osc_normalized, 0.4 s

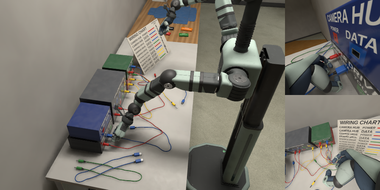R 479 -309 1156, -11 84 -53, 65 -34 -68, 15, tips 14 20 91, 14 59 91, 5 36 62, -8 34 56. L 647 320 834, 56 -1 -83, 6 -100 6, 16, tips 15 -19 91, 14 -59 91, 5 -37 62, -8 -34 55. Base. Camera 285 1123 1867, 18 -74 -65, -97 -22 -1

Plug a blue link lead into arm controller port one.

[0.000, 0.000, 0.000, 0.000, 0.000, 0.000, 0.63, 0.000, 0.000, 0.000, 0.000, 0.000, 0.000, 0.000, 0.000, 0.000, 0.000, 0.000, 0.000, -0.068, -0.002, 0.073, 0.000, 0.000, 0.000, 0.64, -0.002, -0.015, -0.004, 0.000, 0.000, 0.000, 0.000, 0.000, 0.000, 0.000, 0.000, 0.000, -0.001, 0.000, 0.001]
